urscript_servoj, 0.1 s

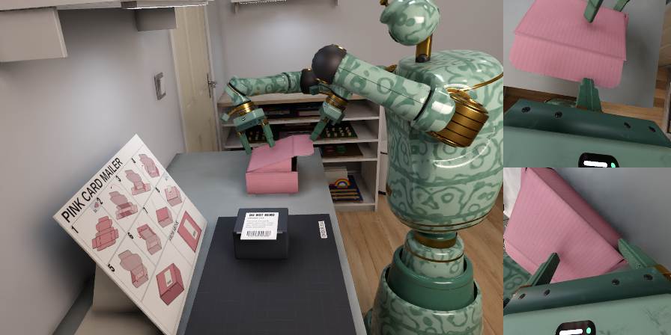R joints 99 24 -85 63 153 -121 33, 554 -135 95, -31 26 -92, 70 -59 -40, 110. L joints 125 -12 -99 108 113 -102 151, 373 -115 130, 54 -1 -84, -2 -100 -1, 0. Torso joints 290. Base. Camera 463 1157 546, 9 -92 -37, -100 -7 -7
servoj([1.7234, 0.4265, -1.4896, 1.0989, 2.6632, -2.1166, 0.5727]) # right
rq_move(0) # right
servoj([2.1859, -0.2126, -1.7216, 1.8810, 1.9758, -1.7808, 2.6388]) # left
rq_move(255) # left
set_torso([0.290])
set_base([0.000, 0.000, 0.0000])

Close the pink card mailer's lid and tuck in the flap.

servoj([1.7236, 0.4268, -1.4941, 1.1038, 2.6862, -2.1178, 0.5899]) # right
rq_move(1) # right
servoj([2.1335, -0.2078, -1.7627, 1.8607, 1.8979, -1.7606, 2.6210]) # left
set_base([0.000, 0.000, -0.0001])
